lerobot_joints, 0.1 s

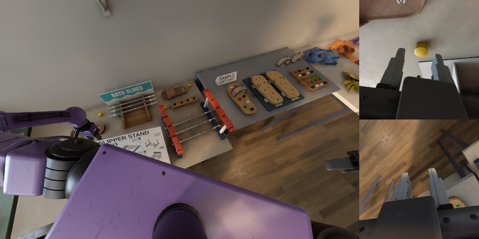R joints 86 115 107 130 -38 -123 -129, 300 -460 332, 0 0 -100, -13 99 0, 31. L joints 33 110 92 108 -67 -60 20, 167 559 55, -27 -5 -96, 18 -98 1, 46. Torso joints 832. Base. Head 17 63. Camera 110 19 748, 43 13 -89, 30 -96 0
{"right_j1.pos": 86.4, "right_j2.pos": 114.8, "right_j3.pos": 106.5, "right_j4.pos": 129.6, "right_j5.pos": -37.7, "right_j6.pos": -123.1, "right_j7.pos": -129.2, "right_grip.pos": 33, "left_j1.pos": 32.8, "left_j2.pos": 110.1, "left_j3.pos": 92.3, "left_j4.pos": 107.9, "left_j5.pos": -67.5, "left_j6.pos": -59.6, "left_j7.pos": 20.3, "left_grip.pos": 49, "t1.pos": 832.2, "forward.pos": 0.0, "left.pos": 0.0, "turn_left.pos": 0.0, "pan.pos": 17.2, "tilt.pos": 63.1}

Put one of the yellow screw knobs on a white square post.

{"right_j1.pos": 86.4, "right_j2.pos": 114.9, "right_j3.pos": 106.4, "right_j4.pos": 129.6, "right_j5.pos": -37.7, "right_j6.pos": -123.0, "right_j7.pos": -129.3, "right_grip.pos": 33, "left_j1.pos": 32.6, "left_j2.pos": 109.6, "left_j3.pos": 91.2, "left_j4.pos": 107.6, "left_j5.pos": -68.5, "left_j6.pos": -58.1, "left_j7.pos": 19.9, "left_grip.pos": 49, "t1.pos": 832.2, "forward.pos": 0.0, "left.pos": 0.0, "turn_left.pos": 0.0, "pan.pos": 17.0, "tilt.pos": 63.0}
